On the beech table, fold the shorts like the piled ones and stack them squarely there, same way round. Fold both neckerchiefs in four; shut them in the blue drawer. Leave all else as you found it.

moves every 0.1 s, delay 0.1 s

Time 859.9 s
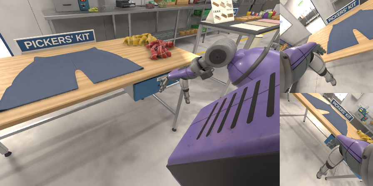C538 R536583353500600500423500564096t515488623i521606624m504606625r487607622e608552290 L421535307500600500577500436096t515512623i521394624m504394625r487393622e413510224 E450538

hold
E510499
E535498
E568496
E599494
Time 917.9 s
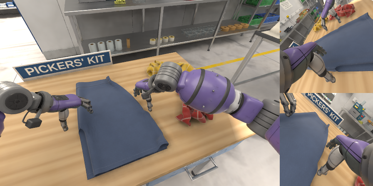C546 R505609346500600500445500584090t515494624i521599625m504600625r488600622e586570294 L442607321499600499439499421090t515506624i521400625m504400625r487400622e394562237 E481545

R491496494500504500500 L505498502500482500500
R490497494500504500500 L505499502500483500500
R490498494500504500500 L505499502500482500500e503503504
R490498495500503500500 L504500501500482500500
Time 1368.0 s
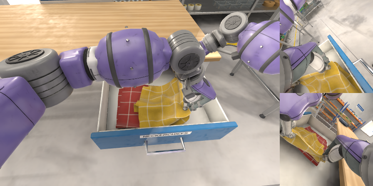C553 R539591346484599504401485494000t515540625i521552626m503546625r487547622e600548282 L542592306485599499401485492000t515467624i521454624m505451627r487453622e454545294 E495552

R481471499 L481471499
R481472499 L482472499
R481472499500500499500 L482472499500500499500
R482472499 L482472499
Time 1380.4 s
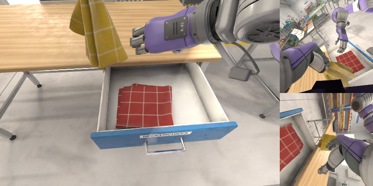C553 R512550324498568574400500497080t515499624i521594626m504595625r487594621e608533278 L474515341500600500400500492000t515467624i521454624m505451627r487453622e426509288 E495552

R477503487505504500500t500501500i500499500m500499500
R476503487505505500500t500507501i500496501m500498500
R477502489505505500500t500497500i500499500m500501500e470503523
R475502490504505500500
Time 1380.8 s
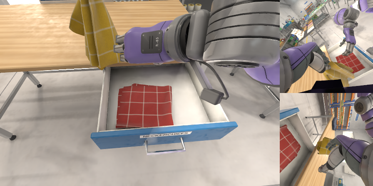C553 R504551319502563578400500503075t515503625i521593626m504592625r487594621e598536287 L474515341499600500400499492000t515467624i521454624m505451627r487453622e426509288 E495552

R474502490504505500500t500496499
R473501491503505500500
R473501492503505499500
R473501494504505499500
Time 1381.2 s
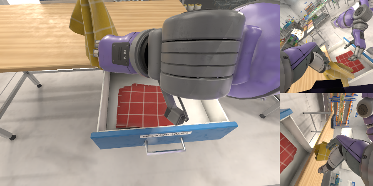C553 R492551315509558581401500511078t515500624i521593626m504593625r487594621e582538297 L474515341499600500400499492000t515467624i521454624m505451627r487453622e426508288 E495552

R473501495504505500500
R474502496503505500500
R474502497503505499500
R474503501503504499500
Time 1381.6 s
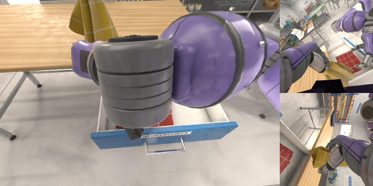C553 R481552313516554583402500519078t515500624i521593626m504593625r487594621e564538302 L474515341499600500400499492000t515467624i521454624m505451627r487453622e426508288 E495552

R474503505503504500500e469497502
R474505509502504500500
R477505513502504500500
R484506516
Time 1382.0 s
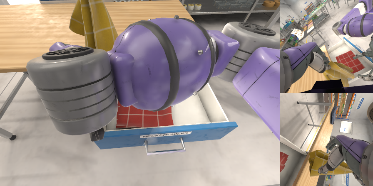C553 R470554316522551583403500525078t515500624i521593626m504593625r487594621e550538303 L474515341499600500400499492000t515467624i521454624m505451627r487453622e426509288 E495552

R492506518501501500500
R499507518
R503507519
R505507518
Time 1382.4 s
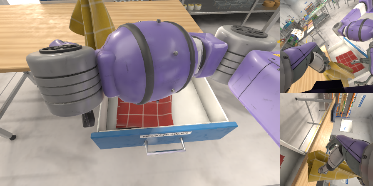C553 R467556323524550583404500527078t515500624i521593626m504593625r487594621e547539303 L474515341500600500400500492000t515467624i521454624m505451627r487453622e426509288 E495552

R506506516
R507505513
R506504510
R504502506
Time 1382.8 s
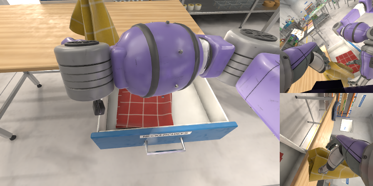C553 R470559330523550583404500527078t515500624i521593626m504593625r487594621e552541303 L474515341500600500400500492000t515467624i521454624m505451627r487453622e426509288 E495552

Re502497500
hold
hold
Rt500503500i500498500m500497500r500496500
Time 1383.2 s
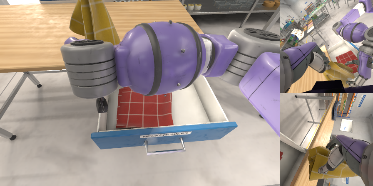C553 R470559331523550583404500527078t515500624i521593626m504593625r487594621e554540303 L474515341500600500400500492000t515467624i521454624m505451627r487453622e426509288 E495552

Rt500506500i500496500m500495500r500494500
Rm500495500r500494500
Rt500505500i500496500m500495500r500494500
Rt500505500i500496500m500495500r500494500
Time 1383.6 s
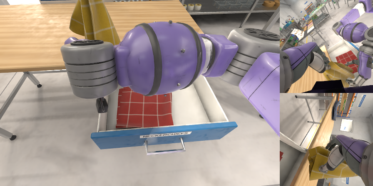C553 R470559331523550583404500527068t515505624i521589626m504588625r487588621e554540303 L474515341500600500400500492000t515467624i521454624m505451627r487453622e426509288 E495552

Rt500505500i500496500m500495500r500495500
Rt500505500i500496500m500495500r500495500
Rt500505500i500496500m500495500r500495500
Rt500504500i500496500m500495500r500495500
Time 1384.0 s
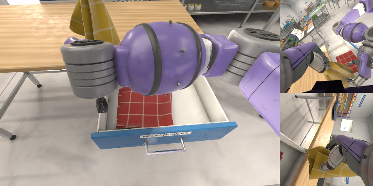C553 R470559331523550583404500527058t515511624i521585626m504583625r488582621e554540303 L474515341500600500400500492000t515467624i521454624m505451627r487453622e426509288 E495552

Rt500504500i500495500m500495500r500495500
Rt500504500i500495500m500495500r500495500
Rt500504500i500495500m500495500r500495500
Rt500504500i500495500m500495500r500496500
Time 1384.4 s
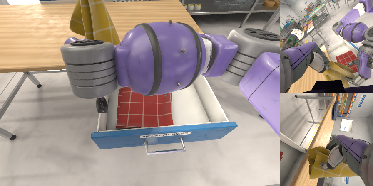C553 R470559331523550583404500527046t515516624i521578626m504576625r488574621e554540303 L474515341500600500400500492000t515467624i521454624m505451627r487453622e426509288 E495552

Rt500504500i500494500m500495500r500496500
Rt500504500i500494500m500495500r500496500
Rt500504500i500494500m500495500r500496500
Rt500504500i500494500m500495500r500496500
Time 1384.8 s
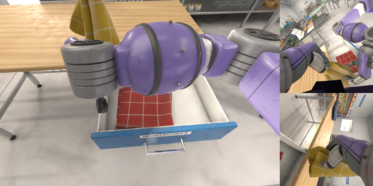C553 R470559331523550583404500527034t515521624i521571626m504569625r488569621e554540303 L474515341500600500400500492000t515467624i521454624m505451627r487453622e426509288 E495552

Rt500504500i500494500m500495500r500496500
Rt500504500i500494500m500495500r500496500
Rt500504500i500494500m500495500r500496500
Rt500505500i500494500m500495500r500496500
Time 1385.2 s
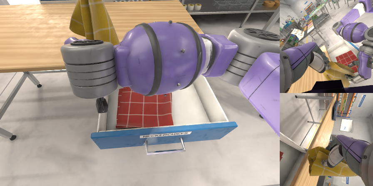C553 R470559331523550583404500527023t515525624i521564626m504563626r488564621e554540303 L474515341500600500400500492000t515467624i521454624m505451627r487453622e426509288 E495552

Rt500505500i500494500m500494500r500496500
Rt500505500i500493500m500494500r500496500
Rt500505500i500493500m500494500r500496500
Rt499505500i500493500m500494500r500496500
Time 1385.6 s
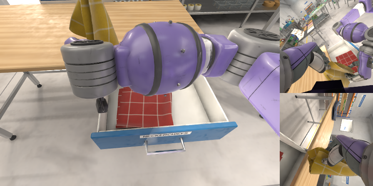C553 R470559331523550583404500527010t516531624i521556626m504556626r488559621e554540303 L474515341500600500400500492000t515467624i521454624m505451627r487453622e426509288 E495552

Rt499505500i500493499m500494500r500496500
Rt500505500i500494498m500494499r500496500
Rt500506500r500495500
Rt500504499i500498499m500498499r500495500
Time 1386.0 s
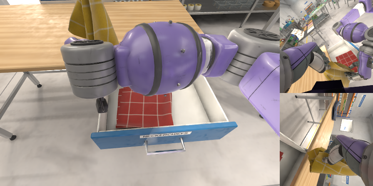C553 R470559331523550583404500527001t515534625i521550625m504550626r488555621e554540303 L474515341500600500400500492000t515467624i521454624m505451627r487453622e426509288 E495552

Rt502520493i499490496m500494497r500494500
Rt504535484i498482491m501489494
Rt506545476i497476487m501486492r500497500
hold
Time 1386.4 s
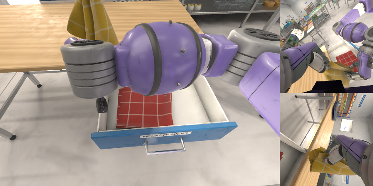C553 R470559331523550583404500527000t515535625i521548625m506549626r487548622e554540303 L474515341500600500400500492000t515467624i521454624m505451627r487453622e426509288 E495552

Rt506543477
hold
hold
hold
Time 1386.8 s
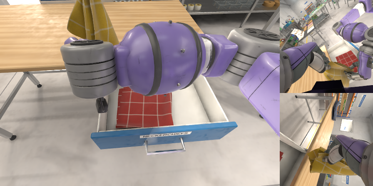C553 R470559331523550583404500527000t514535625i521548625m505550626r487547622e554540303 L474515341500600500400500492000t515467624i521454624m505451627r487453622e426509288 E495552

hold
hold
hold
hold
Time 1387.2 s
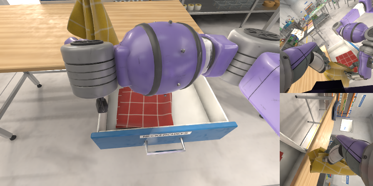C553 R470559331523550583404500527000t514535625i521548625m505550626r487547622e554540303 L474515341500600500400500492000t514467624i521454624m505451627r487453622e426509288 E495552

hold
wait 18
R501499497499499500500 L501500500
R502499494497499500500 L501501500
R504498492496498501500 L502502500i497522488
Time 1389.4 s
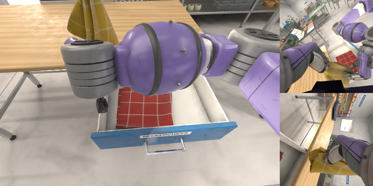C553 R470559331523550583404500527000t514535625i521548625m505550626r487547622e554540303 L474515341500600500400500492000t514467624i521454624m505451627r487453622e426509288 E495552

R505498491495498501500 L503503501
R507497488494497501500 L504503501
R507495486493497502500 L504503500t506458479
R508494484492497502500 L505504500
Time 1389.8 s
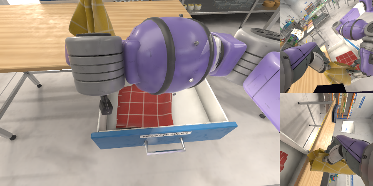C553 R472558326520557580403501523000t514535625i521548625m505550626r487547622e557540303 L475516341500600500400500492000t514467624i521454624m505451627r487453622e426509289 E495552

R509493483491496502500 L505505500
R509493484490496502500 L505505501
R509492485489496502500e512494499 L505505501
R509491485489496502500e512493499 L506505500
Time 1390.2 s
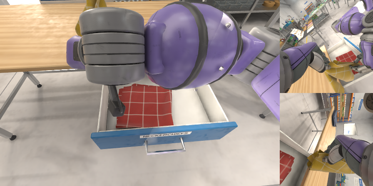C553 R476556319513567573402500518000t514535625i521548625m505550626r487547622e562540302 L477518342500600500400500492000t514467624i521454624m505451627r487453622e427511289 E495552

R509490485489496501500 L506505500m500515491
R509489486488496501500 L505504500
R509488487488496501500 L505504501
R508488488488496501500 L505505501
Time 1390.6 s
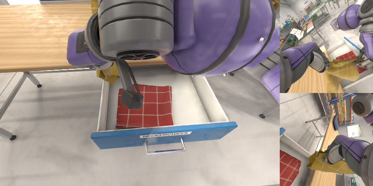C553 R479552312508578562401500512000t514535625i521548625m505550626r487547622e566537302 L479520342500600500400500492000t514467624i521454624m505451627r487453622e427512290 E495552

R508488489489496501500 L505505500e499501500
R508487490489496501500 L505505500e498501499
R508485491488496501500 L505504501
R508485492488496500500 L506504501
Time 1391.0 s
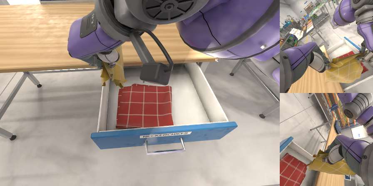C553 R482547307503587548400500505000t514535625i521548625m505550626r487548622e570535301 L482523342499600500400499492000t514467624i521454624m505451627r487453622e427513290 E495552

R508485493489497500500 L506505501
R508485494488497500500 L505505500
R507485496488497500500 L505505500
R507485497489497500500 L505505501
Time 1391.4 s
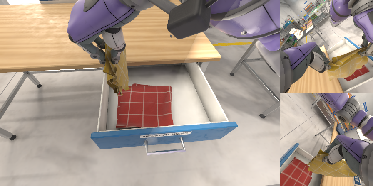C553 R486541303500594533400500500000t514535625i521548625m505550626r487548622e572532301 L484524342500600500400500492000t514467624i521454624m505451627r487453622e428514290 E495552

R507486498491497500500 L505505501
R507487499491498500500 L505505501
R507487499491498499500 L505505501
R506488499492498499500 L505504501
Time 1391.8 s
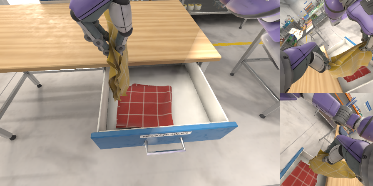C553 R489535302499598518400500496000t514535625i521548625m505550626r487548622e572531301 L486527342499600500400499492000t515467624i521454624m505451627r487453622e429515291 E495552

R505489500494498500500 L504503500
R505492501495499500500 L504503500
R504493501495499500500 L503503500
R503495501496499500500 L502503500
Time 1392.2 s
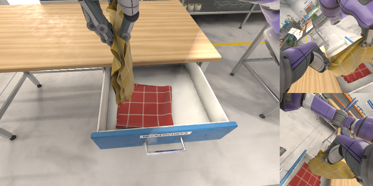C553 R491531301499600508400500493000t514535625i521548625m505550626r487548622e572529301 L488528342500600500400500492000t515467624i521454624m505451627r487453622e429516291 E495552

R502496501497499500500 L502502500
hold
hold
hold
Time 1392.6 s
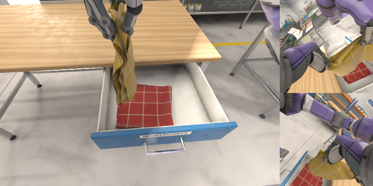C553 R492529302499600504400500492000t514535625i521548625m505550626r487548622e572529301 L489529342499600500400499492000t515467624i521454624m505451627r487453622e430517291 E495552

hold
hold
hold
hold
